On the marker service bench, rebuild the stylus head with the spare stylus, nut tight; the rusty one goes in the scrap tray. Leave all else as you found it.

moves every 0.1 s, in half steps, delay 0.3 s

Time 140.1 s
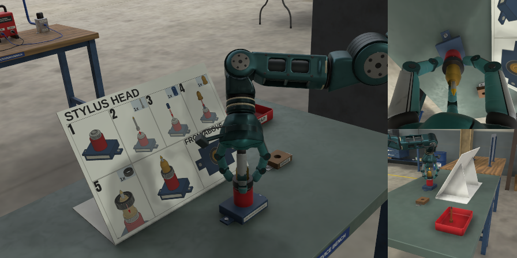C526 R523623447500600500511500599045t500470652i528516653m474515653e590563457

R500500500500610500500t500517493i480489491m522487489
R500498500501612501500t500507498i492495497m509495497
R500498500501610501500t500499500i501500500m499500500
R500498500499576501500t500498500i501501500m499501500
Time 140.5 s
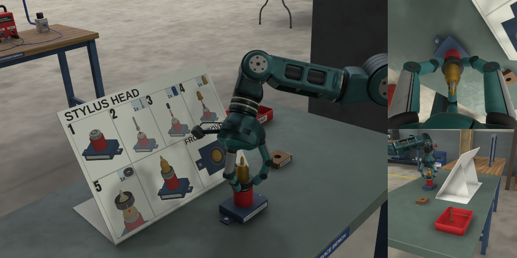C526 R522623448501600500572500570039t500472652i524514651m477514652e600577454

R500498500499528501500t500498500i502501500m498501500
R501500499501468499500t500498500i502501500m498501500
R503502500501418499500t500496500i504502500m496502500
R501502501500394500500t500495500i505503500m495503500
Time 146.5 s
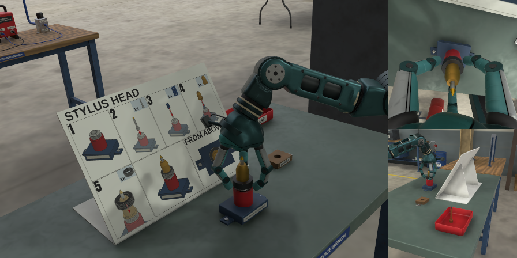C526 R522623448500600500593501537053t500465652i530517652m470517652e603581451

hold
hold
hold
R501500501501460499500
R501500501501420499500
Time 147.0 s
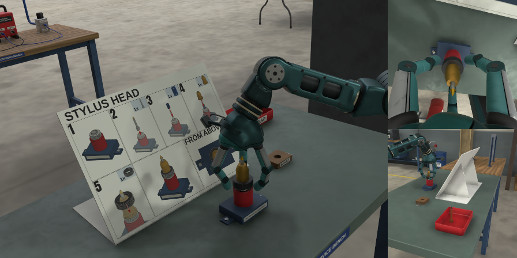C526 R522623448500600500593500537057t500464652i532518652m468518652e603580451

R500498500499404499500
R500500500497402500500t500502500i498499500m502499500
R499500501499402501500t500505500i493496500m507496500
R500498500500408500500i491495500m508495500
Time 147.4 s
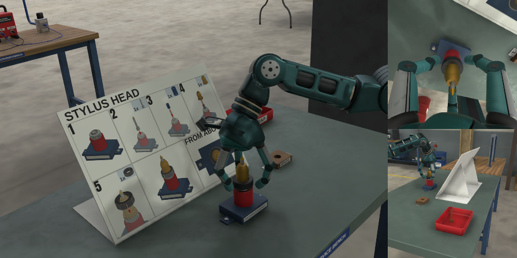C526 R522623448500600501578499562057t500464652i532518652m468518652e601578453

R500496500500442500500t500505500i496498500m504498500
R500498500499486499500t500505500i496498500m504498500
R500502500499540499500t500502500i499500500m501500500
R500500500500582500500t500503499i494496498m506497498
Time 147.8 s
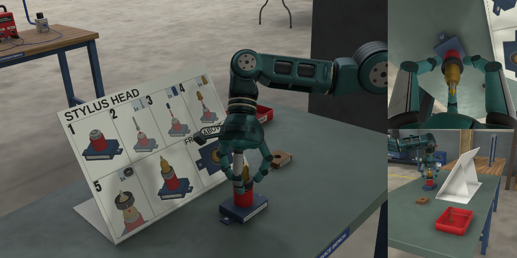C526 R522623448500600501519499598046t500468652i527516652m473516652e591565456

R501500501501602501500t500501499i496498498m504498498
R500500500501606501500t500497499i501501499m499501499
R500498497499574501500t500494500i506504500m494503500
R500498497499532501500t500494500i507504500m494504500
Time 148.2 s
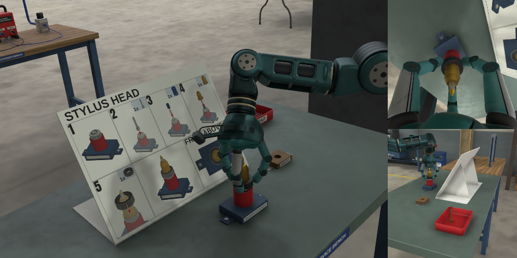C526 R522623448501600500539500592042t500470653i525515653m474515653e594570456

Ri506504500
Ri503502500
R500500500500496500500
R501500501500462500500
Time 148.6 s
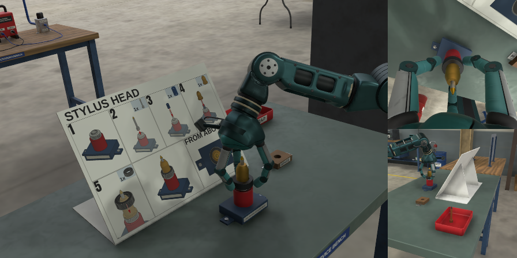C526 R522623448500600499580500559052t500465652i529517652m471517652e601578453

R501500501501418499500t500501500i499499500m501499500
R499500501500396500500t500507500i494497500m506497500
R497500500499394501500t500511500i490494500m510494500
R500500500499424501500t500511500i490494500m510494500
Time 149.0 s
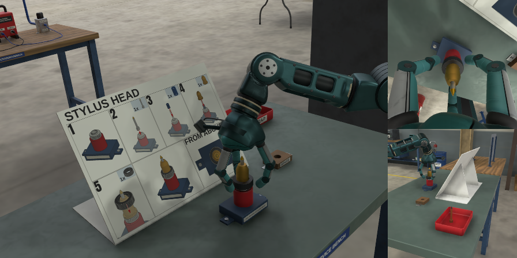C526 R522623448500600500574500568057t500463652i532519652m468518652e600577453

R500498500499466499500t500501500i498499500m502499500
Rt500508496i489494495m512493494
R501500501500502500500t500518492i478487488m523486487
R500500500500518500500t500520491i475486486m526485486
